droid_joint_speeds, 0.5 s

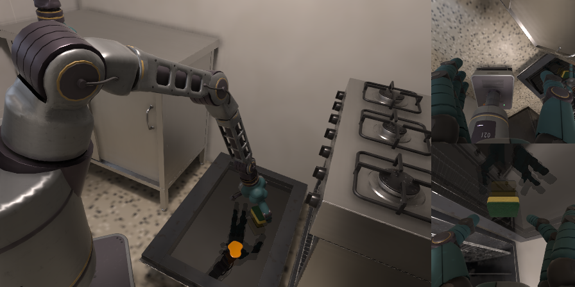R joints 60 90 -25 53 6 -1 -59, 285 -929 262, 1 -40 -92, 100 1 0, 130, tips 0 -81 232, 37 160 210, 0 78 234, -37 164 206. L joints -38 52 -15 95 -8 44 124, 640 -127 852, 0 0 -100, 0 -100 0, 202, tips 0 120 232, 37 -117 234, 0 -117 234, -37 -117 234. Torso joints 18. Camera -567 -277 1386, 74 -32 -58, -34 -94 8

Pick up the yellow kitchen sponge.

[0.10, 0.21, 0.01, -0.41, -0.01, 0.20, 0.02, 0.36, 0.000, 0.000, 0.000, 0.000, 0.000, 0.000, 0.000, 0.000, 0.000, 0.000, 0.000, 0.000, 0.00, 0.00, 0.00, 0.00, 0.00, 0.00, 0.00, 0.00, 0.000, 0.000, 0.000, 0.000, 0.000, 0.000, 0.000, 0.000, 0.000, 0.000, 0.000, 0.000, 0.000]
